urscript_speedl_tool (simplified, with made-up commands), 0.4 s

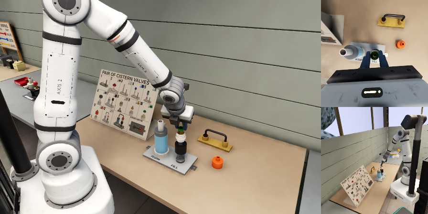R 68 488 730, 18 90 41, 91 0 -41, 24. Base. Camera 679, -1 48 88, 100 3 0

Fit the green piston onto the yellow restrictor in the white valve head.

speedl(in_tool([-0.015, 0.000, 0.030, 0.00, 0.00, 0.00]), a=5)
rq_move(204)
set_base([0.000, 0.000, 0.000])
